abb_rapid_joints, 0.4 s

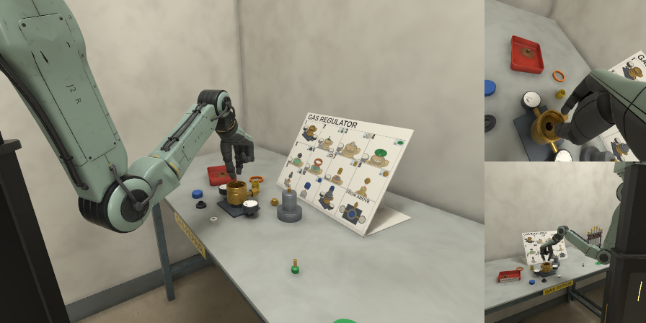R joints -60 7 113 2 -83 -3, 320 463 925, -1 -1 -100, 45 89 -1, 9, tips 19 36 149, 21 76 150, 8 53 90, -13 48 80. Torso joints 708. Base. Camera 365 -385 1235, -3 95 -31, 100 1 -6
MoveAbsJ [-59.6,6.5,112.7,2.3,-82.7,-3.2], vmax, fine, tool0;
g_MoveTo 9.0;
Set_thumb [19.3,36.5,148.7];
Set_index [20.8,76.3,150.4];
Set_middle [8.2,52.8,89.7];
Set_ring [-13.3,48.5,80.0];
Set_torso [708.2];
Set_base [0.0,0.0,0.0];

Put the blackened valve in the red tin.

MoveAbsJ [-59.7,5.8,112.4,2.1,-81.1,-2.9], vmax, fine, tool0;
g_MoveTo 7.9;
Set_thumb [19.2,38.4,148.7];
Set_index [20.7,74.3,150.3];
Set_middle [8.0,52.9,89.5];
Set_ring [-13.3,48.6,79.6];
Set_base [0.1,0.0,0.0];
